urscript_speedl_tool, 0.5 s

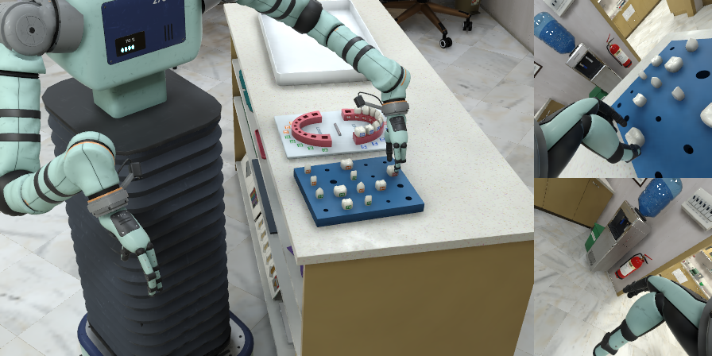R -214 793 879, 0 100 0, 63 1 -77, 81, tips 13 -10 103, 18 89 104, 3 90 105. L 300 943 1430, -1 100 0, -22 0 97, 21, tips 12 -16 105, 13 -63 106, 5 -37 63. Base. Camera 999, 0 57 82, 100 0 0

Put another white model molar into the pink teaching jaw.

speedl(in_tool([0.000, 0.000, 0.000, 0.00, 0.00, 0.00]), a=5) # right
rq_move(0) # right
set_thumb([0.000, 0.000, 0.000]) # right
set_index([0.000, 0.000, 0.000]) # right
set_middle([0.000, 0.000, 0.000]) # right
speedl(in_tool([-0.002, 0.000, 0.031, 0.00, 0.00, 0.00]), a=5) # left
rq_move(217) # left
set_thumb([-0.001, -0.007, 0.000]) # left
set_index([0.000, 0.016, -0.002]) # left
set_middle([0.000, 0.000, 0.000]) # left
set_base([0.000, 0.000, 0.000])
